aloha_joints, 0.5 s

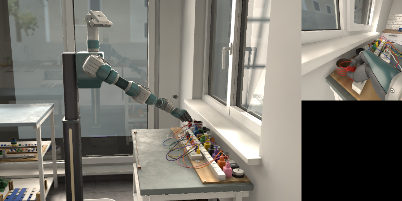R joints 57 -8 -90 43 -4 -87 151, 695 47 866, 68 -4 -73, 29 -90 32, 4, tips 15 34 124, 15 61 125, 6 44 65, -10 41 58, -21 40 53. Torso joints 767. Base. Camera 183 -1980 1434, 11 97 -20, 99 -12 1
[0.991, -0.146, -1.565, 0.755, -0.071, -1.515, 2.639, 0.04, 0.015, 0.034, 0.124, 0.015, 0.061, 0.125, 0.006, 0.044, 0.065, -0.010, 0.041, 0.058, -0.021, 0.040, 0.053, 0.767, 0.000, 0.000, 0.000]

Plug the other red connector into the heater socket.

[0.938, -0.153, -1.426, 0.754, -0.211, -1.507, 2.578, 0.00, 0.016, 0.049, 0.119, 0.017, 0.047, 0.120, 0.006, 0.045, 0.062, -0.011, 0.043, 0.056, -0.021, 0.041, 0.052, 0.766, 0.000, 0.000, 0.000]
